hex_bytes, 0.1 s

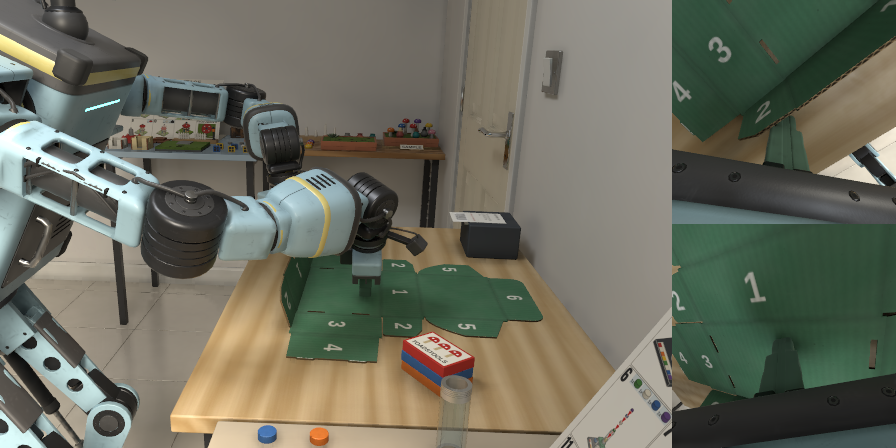R 63 421 985, 3 91 42, -4 42 -90, 0. L -76 397 1153, 15 99 -1, -83 12 -55, 0. Base. Camera 437, 1 29 96, 100 -2 0

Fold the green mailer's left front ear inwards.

800800800800800800FFF86E77B80087C89266FFFF800800800
